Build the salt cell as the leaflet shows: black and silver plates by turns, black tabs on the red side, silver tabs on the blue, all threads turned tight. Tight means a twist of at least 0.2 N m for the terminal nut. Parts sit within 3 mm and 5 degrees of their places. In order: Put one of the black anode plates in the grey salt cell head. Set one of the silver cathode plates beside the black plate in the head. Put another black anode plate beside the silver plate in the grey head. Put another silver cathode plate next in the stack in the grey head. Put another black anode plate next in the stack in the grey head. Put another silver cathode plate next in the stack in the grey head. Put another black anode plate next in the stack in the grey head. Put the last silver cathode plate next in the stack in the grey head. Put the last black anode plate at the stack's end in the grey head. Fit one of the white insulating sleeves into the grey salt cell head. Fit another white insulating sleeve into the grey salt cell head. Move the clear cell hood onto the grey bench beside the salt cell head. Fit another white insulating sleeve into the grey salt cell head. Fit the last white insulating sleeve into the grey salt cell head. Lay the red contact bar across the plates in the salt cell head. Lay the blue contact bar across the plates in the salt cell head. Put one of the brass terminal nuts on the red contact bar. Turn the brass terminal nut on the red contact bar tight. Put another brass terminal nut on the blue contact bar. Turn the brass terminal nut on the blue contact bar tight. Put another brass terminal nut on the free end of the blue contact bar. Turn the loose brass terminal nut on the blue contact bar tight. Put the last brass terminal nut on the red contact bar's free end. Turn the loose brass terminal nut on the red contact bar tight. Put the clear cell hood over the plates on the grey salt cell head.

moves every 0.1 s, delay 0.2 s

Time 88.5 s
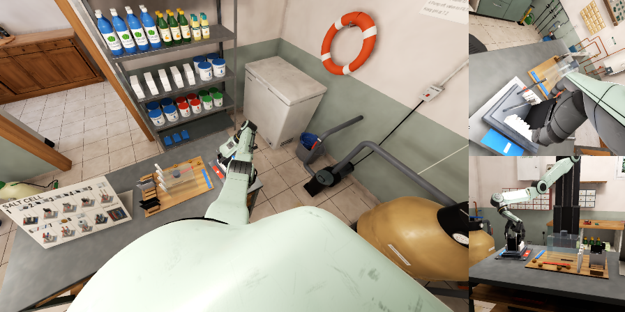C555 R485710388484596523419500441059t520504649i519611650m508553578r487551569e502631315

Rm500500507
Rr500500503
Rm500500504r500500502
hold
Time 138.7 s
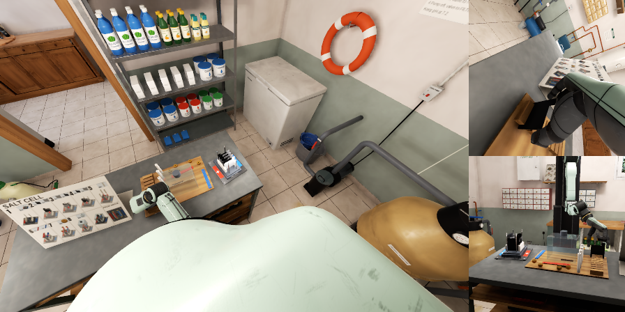C555 R379717315482591537410500457058t520504649i520609650m508552589r486548580e475668250

Rt500504500i500496500
Rt500504500i500496500
Rt500499500i500496500
Rt500502500i500498500r500500499
Rt500504500i500497500m500500497r500500497
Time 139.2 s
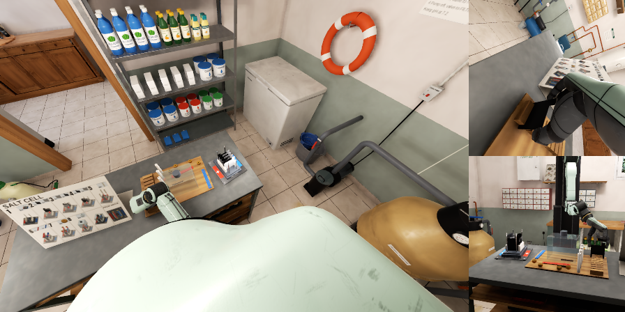C555 R379717315482591537410500457052t520507649i520604650m508552589r486548580e475668250

Rt500506500i500497500m500500496r500500496
Ri500496500
Rt500505500m500500496r500500497
Rm500500496r500501497
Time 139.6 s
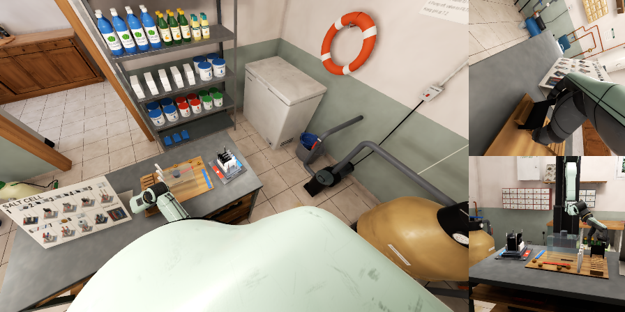C555 R379717315482591537410500457051t520508649i520604650m508552586r487548576e475668250

Rt500507500i500494500
R500495500t500510500i500491500m500500496r500501497
R500490500i501490500m500500496r500501497
R500485500501500501500t500511500i501489500r500501497
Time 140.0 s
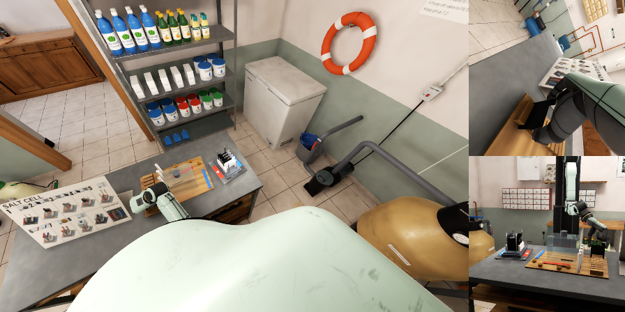C555 R379716315482591537410500457050t520509649i519603650m508552582r486550573e475668250

R501480500501500502500m500501497r500501497
R501476499501500502500r500501497
R500471500501499501500
R500466500501499501500
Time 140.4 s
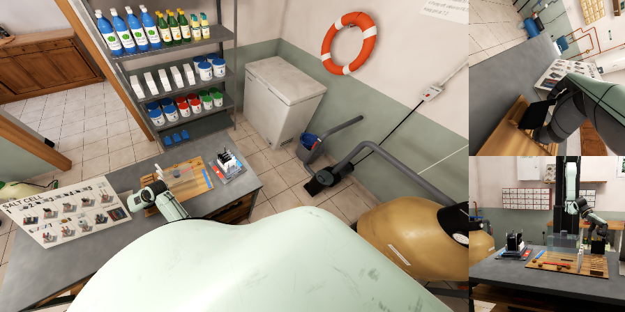C555 R379708315480590538410498457050t519509649i520603650m508553577r486551569e476668250

R500462500501499502500m500501499
R503458501502498502500
R507454503502498502500
R516456508503499503500
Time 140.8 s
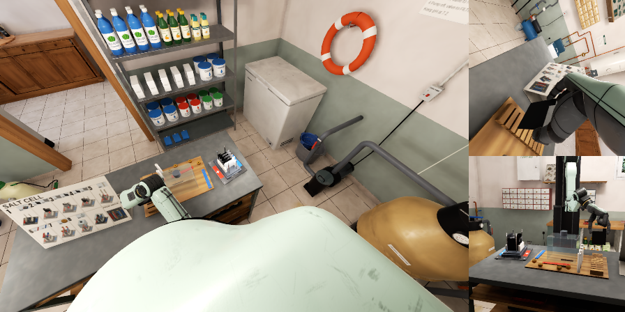C555 R379693314477589540411497455051t519509649i520603650m508554577r486551568e475667251

R527462514503499503500
R537474518503498502500
R543485522504498502500
R546496523504498501500
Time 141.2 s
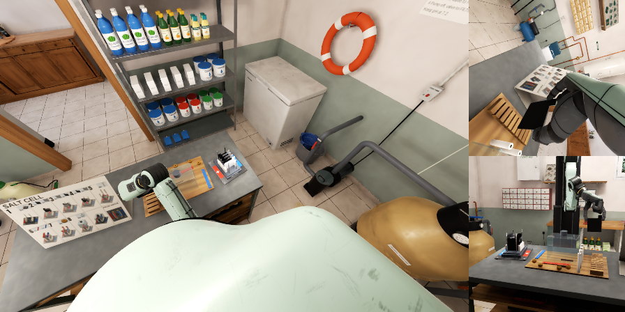C555 R388675319472586543412495453051t519509649i520603650m508554576r486551568e475667254

R547501523504499500500
R547504524504499500500
R547505524504499500500
R547505524504499499500
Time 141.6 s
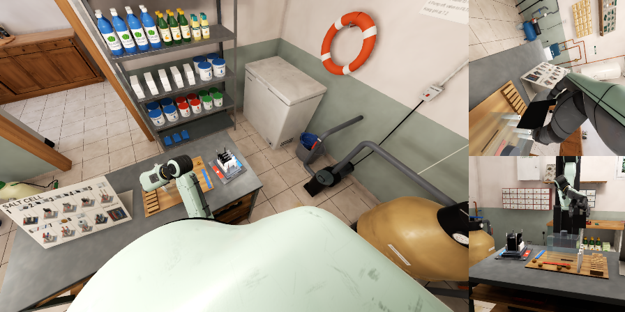C555 R411673330468582548414496450051t519509649i520603650m508554576r486551568e482668254

R547504524504499499500
R547504524504499498500
R547504523504499498500
R547504523504499498500
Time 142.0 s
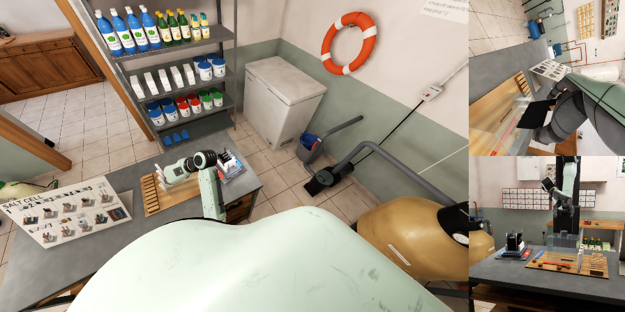C555 R432675341467579552415500448051t519509649i520603650m508554576r486551568e486667256

R547504524505499497500
R547504524505500497500
R547504524504500497500
R547504524504499496500
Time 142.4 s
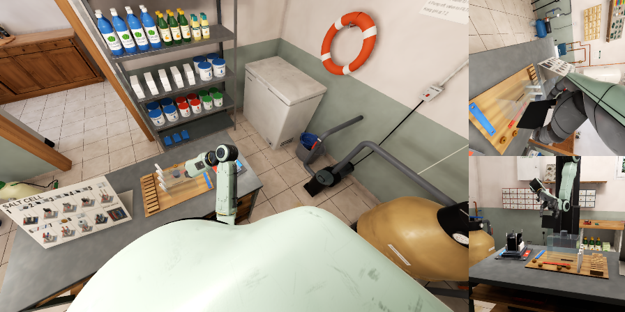C555 R452676351468575557416505446051t519509649i520603650m508554576r486551568e490666262

R547504524505499496500
R546504524504500496500
R547503523504500496500
R547504523504499495500
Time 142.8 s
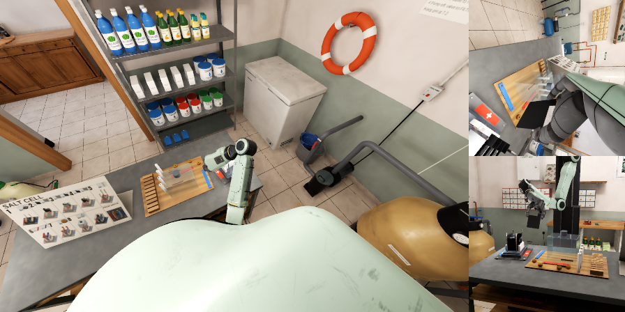C555 R473678362470573562417512445051t519509649i520603650m508554576r486551568e496663270

R544507524502500495500
R531515523496500496500
R518524521489500497500
R505527518485500498500
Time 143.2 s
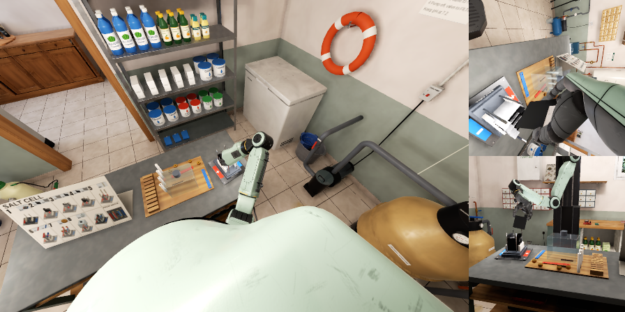C555 R491682372473574562419517444051t519509649i520603650m508554576r486551568e503659280

R497526514483500498500
R495522510482501498500
R495517508484501498500
R497509504490500499500
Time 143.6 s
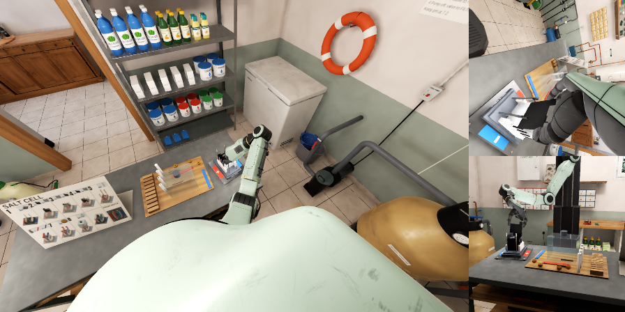C555 R492693377474586544419506441051t519509649i520603650m508554576r486551568e505652291

R499502501497500499500
hold
hold
hold
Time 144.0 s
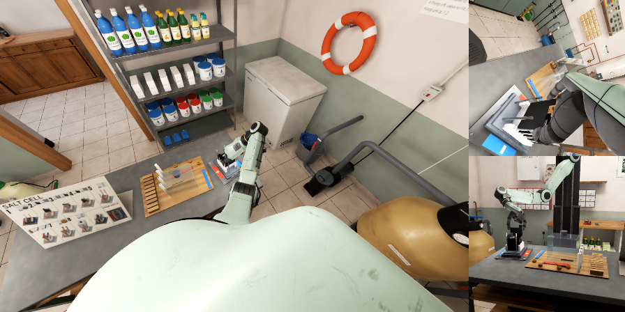C555 R491696379476591533419500441051t519509649i520603650m508554576r486551568e505646299

hold
R500507500
R500514499
R500515499500501500500
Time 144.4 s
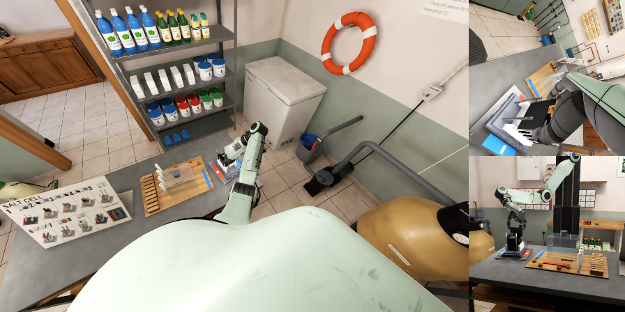C555 R491698379476591533419500441051t519509649i520603650m508554576r486551568e505646299

R500511500
R500506500
hold
hold
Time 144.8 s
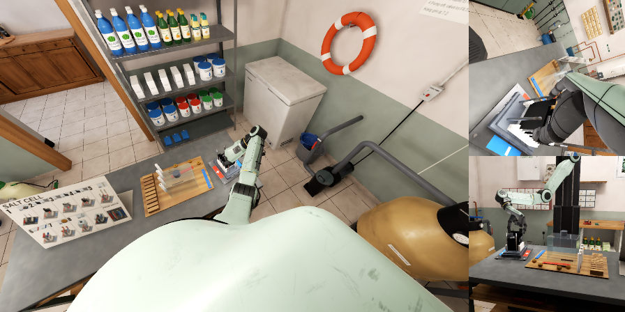C555 R491703379476591533419500442051t519509649i520603650m508554576r486551568e505647299

hold
R500506500
R500513501
R500515501
R499513501t501508500i501492500
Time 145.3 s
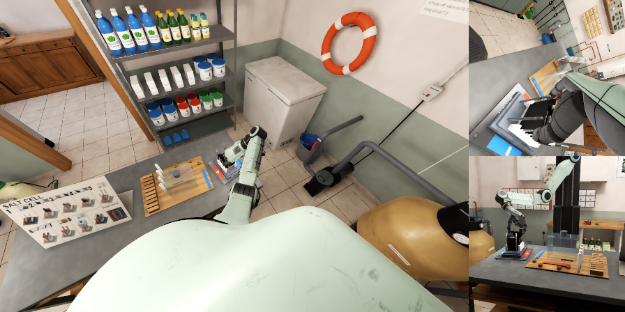C555 R491705379476591533419500442051t519509649i520603650m508554576r486551568e505647299

R499507500t500503500i500497500
Rt500499500i500501500
hold
Rt500499500i500501500
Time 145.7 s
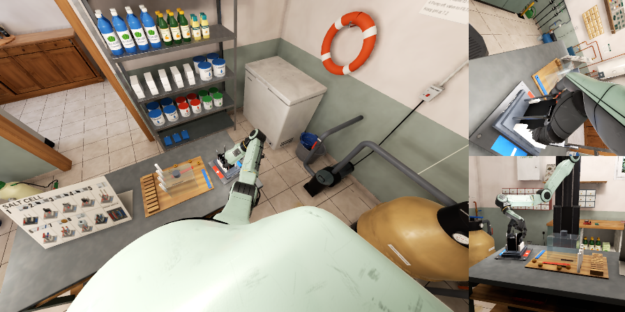C555 R491709379476591533419500442052t520508649i520604650m508554576r486551568e505646299

Rt500499500i500501500
Rt500497500i500503500
R500500500t500493500i500506500m500499504r500499503
Rt500493500i500507500m500498508r500499506
Rm500498509r500499506
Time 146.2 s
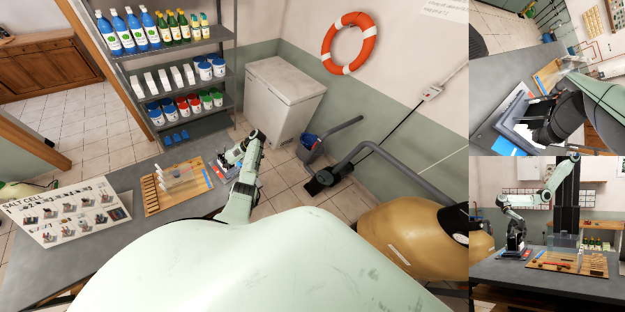C555 R491709379476591533419500442056t519506649i520607650m508554576r486551568e505646299

Rm500499508r500499507
Rm500500505r500499506
Rm500500504r500499505
hold
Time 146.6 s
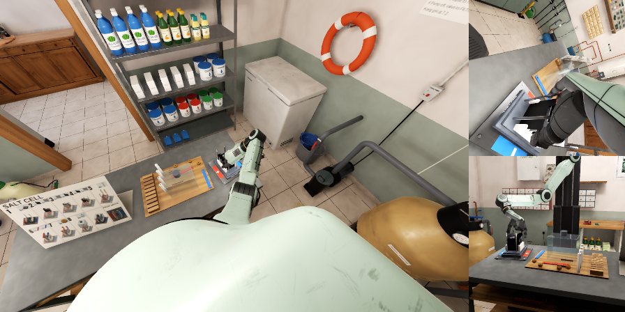C555 R491709379476591533419500442064t519499649i520613650m508552587r487549576e505646299

hold
hold
R500483500499501500500
R498467499498504499500
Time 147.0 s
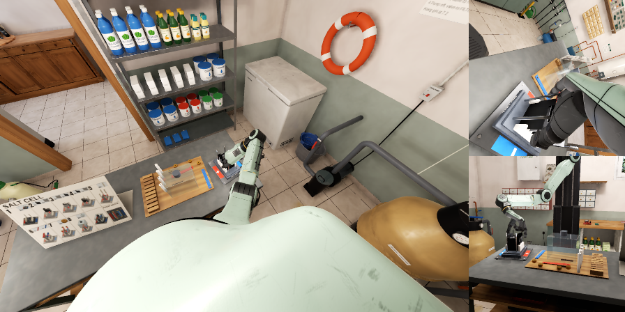C555 R491709379476591533419500442064t519499649i520613650m508552589r487549580e505646299

R490463497496509497500
R480468493493514496500
R469478489492516496500
R462488487492516497500
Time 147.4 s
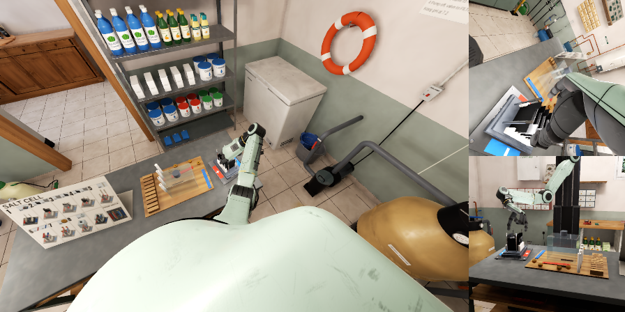C555 R487695377484594530412500453064t519499649i520613650m508552589r487549580e502649296

R460494486491516498500
R460496485491516498500
R461496485491516499500
R461495486491516499500
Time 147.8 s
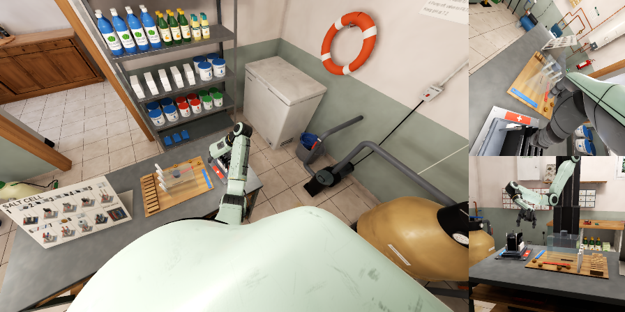C555 R473691372494598521404500473064t519499649i520613650m508552589r487549580e496654291

R461495486491516500500
R462495486492516500500
R465496487492515501500
R470496489493512502500
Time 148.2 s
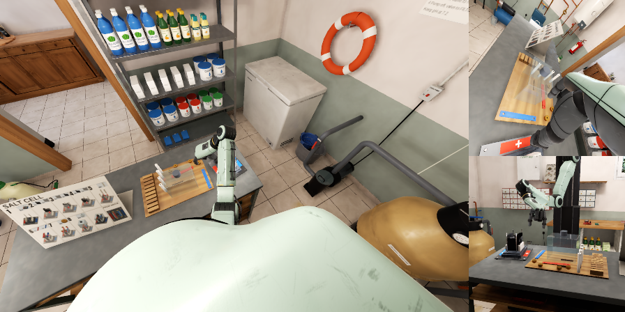C555 R455689365500600508400500498064t519499649i520613650m508552589r487549580e488657285

R483498494496507501500
R495499498
hold
R501500500
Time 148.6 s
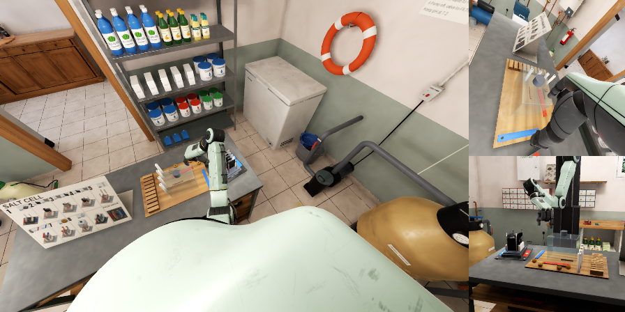C555 R445688361501600500401501514064t519499649i520613650m508552589r487549580e484659281

B500500499
B504500492
B510500479
B516500464
